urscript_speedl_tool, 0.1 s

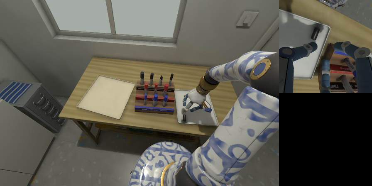R 274 628 377, -19 98 -7, -95 -17 26, 39, tips 0 -27 147, 23 14 147, -24 14 146. Base. Camera 751, 0 79 61, 100 0 0

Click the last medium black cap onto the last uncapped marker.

speedl(in_tool([-0.004, -0.032, 0.138, 0.44, -0.27, -0.49]), a=5)
rq_move(186)
set_thumb([0.000, 0.000, 0.000])
set_index([0.000, 0.000, 0.000])
set_middle([0.000, 0.000, 0.000])
set_base([0.000, 0.000, 0.00])
